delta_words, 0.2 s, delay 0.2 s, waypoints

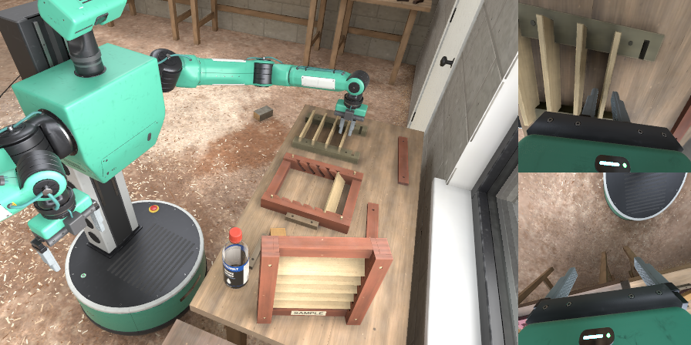R -374 654 467, 0 100 0, 48 0 88, 110. L 368 805 1137, 0 100 0, 93 0 -37, 26. Base. Camera 859, 2 67 74, 100 -4 0

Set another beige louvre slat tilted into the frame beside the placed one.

R right 0 L down 11 near 1 tipaway 0 B500500500
